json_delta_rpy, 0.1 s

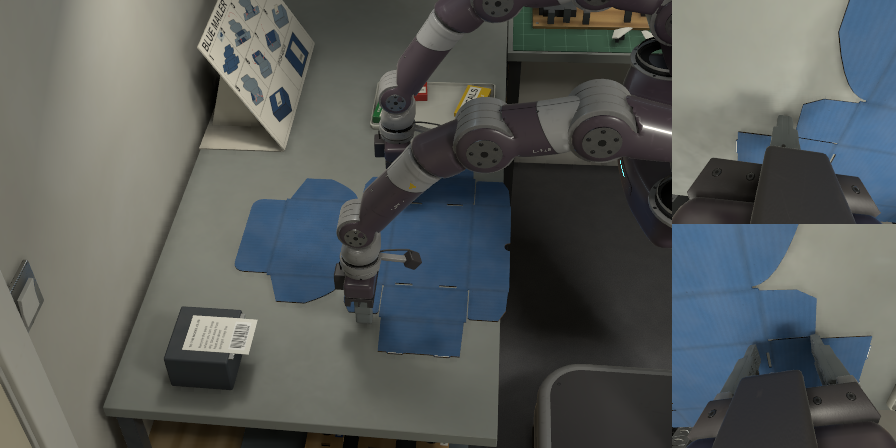R 544 -153 31, 0 0 -100, 9 -100 0, 73. L 574 195 19, 1 0 -100, 0 -100 0, 0. Base. Camera 372 1323 1321, 15 -71 -68, -99 -14 -7

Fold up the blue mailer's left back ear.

{"right": {"position": {"x": -6.0, "y": 19.8, "z": -3.3}, "rotation": {"roll": -0.1, "pitch": 0.0, "yaw": 1.7}, "grip": 1.00}, "left": {"position": {"x": 0.4, "y": 0.5, "z": -0.5}}}
